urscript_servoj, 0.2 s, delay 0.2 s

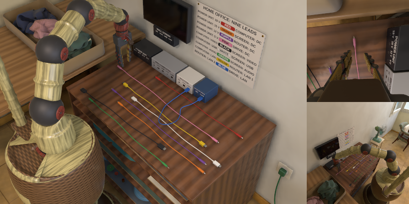R joints -27 31 42 56 0 51 -59, 648 316 777, -1 0 -100, 100 -6 -1, 44. Torso joints 134. Base. Camera -301 -990 2063, 46 53 -71, 73 -68 -2
servoj([-0.4718, 0.5395, 0.7279, 0.9763, -0.0010, 0.8988, -1.0381])
rq_move(170)
set_torso([0.134])
set_base([0.000, 0.000, 0.0000])

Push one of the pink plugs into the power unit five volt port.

servoj([-0.5149, 0.5956, 0.7249, 0.9461, 0.0016, 0.8736, -1.0498])
set_base([0.000, 0.000, 0.0002])
